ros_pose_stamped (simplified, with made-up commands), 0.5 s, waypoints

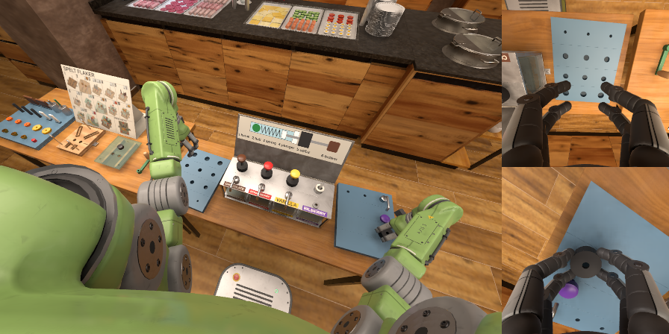R 446 -453 47, 0 0 -100, -53 85 0, 32, tips 19 -23 148, 18 25 147, -18 24 147, -18 -23 147. L 486 415 230, 0 0 -100, 4 100 0, 44, tips 18 30 146, 18 -30 147, -18 -30 147, -18 30 147. Base. Camera 101 20 837, 52 16 -84, 28 -96 0
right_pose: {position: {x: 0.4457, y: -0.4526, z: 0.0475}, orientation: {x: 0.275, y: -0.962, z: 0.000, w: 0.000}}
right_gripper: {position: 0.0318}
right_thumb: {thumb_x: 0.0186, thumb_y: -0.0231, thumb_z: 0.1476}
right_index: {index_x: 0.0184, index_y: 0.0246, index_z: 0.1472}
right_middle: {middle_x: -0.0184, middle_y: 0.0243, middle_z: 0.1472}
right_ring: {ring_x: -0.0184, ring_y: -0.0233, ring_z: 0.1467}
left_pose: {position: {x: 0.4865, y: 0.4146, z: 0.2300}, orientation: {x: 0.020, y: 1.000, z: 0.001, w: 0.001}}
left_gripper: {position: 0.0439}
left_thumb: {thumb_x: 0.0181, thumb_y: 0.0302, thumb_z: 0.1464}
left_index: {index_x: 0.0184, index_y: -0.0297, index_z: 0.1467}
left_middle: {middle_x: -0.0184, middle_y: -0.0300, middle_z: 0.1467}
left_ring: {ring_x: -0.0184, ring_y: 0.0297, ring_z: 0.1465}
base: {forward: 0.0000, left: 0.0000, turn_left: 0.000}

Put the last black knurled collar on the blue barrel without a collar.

right_pose: {position: {x: 0.4451, y: -0.4508, z: 0.0526}, orientation: {x: 0.283, y: -0.959, z: 0.000, w: 0.001}}
right_gripper: {position: 0.0144}
right_thumb: {thumb_x: 0.0186, thumb_y: -0.0118, thumb_z: 0.1425}
right_index: {index_x: 0.0184, index_y: 0.0088, index_z: 0.1415}
right_middle: {middle_x: -0.0184, middle_y: 0.0083, middle_z: 0.1415}
right_ring: {ring_x: -0.0184, ring_y: -0.0093, ring_z: 0.1412}
left_pose: {position: {x: 0.4865, y: 0.4145, z: 0.2300}, orientation: {x: 0.020, y: 1.000, z: 0.000, w: 0.001}}
left_thumb: {thumb_x: 0.0181, thumb_y: 0.0303, thumb_z: 0.1463}
left_index: {index_x: 0.0184, index_y: -0.0298, index_z: 0.1467}
left_middle: {middle_x: -0.0184, middle_y: -0.0301, middle_z: 0.1467}
left_ring: {ring_x: -0.0184, ring_y: 0.0298, ring_z: 0.1465}
base: {forward: 0.0001, left: 0.0000, turn_left: 0.000}
